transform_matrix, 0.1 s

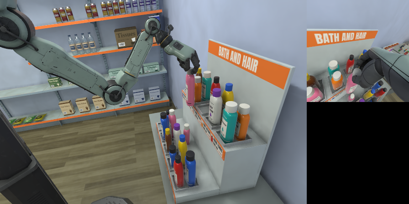R 636 -323 469, 37 -2 -93, -4 -100 1, 22, tips 20 36 148, 31 76 150, 7 78 150, -13 51 67. Base. Camera -33 -722 748, 60 62 -50, 66 -74 -12
matrix: 0.930 -0.041 0.366 0.636 -0.036 -0.999 -0.021 -0.323 0.367 0.006 -0.930 0.469; gripper: 0.022; thumb: 0.020 0.036 0.148; index: 0.031 0.076 0.150; middle: 0.007 0.078 0.150; ring: -0.013 0.051 0.067
base: 0.000 0.000 0.000

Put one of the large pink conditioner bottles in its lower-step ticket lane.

matrix: 0.930 -0.018 0.367 0.637 -0.015 -1.000 -0.011 -0.269 0.367 0.005 -0.930 0.456; gripper: 0.007; thumb: 0.022 0.070 0.135; index: 0.028 0.058 0.144; middle: 0.007 0.060 0.142; ring: -0.013 0.051 0.068
base: 0.000 0.000 -0.001
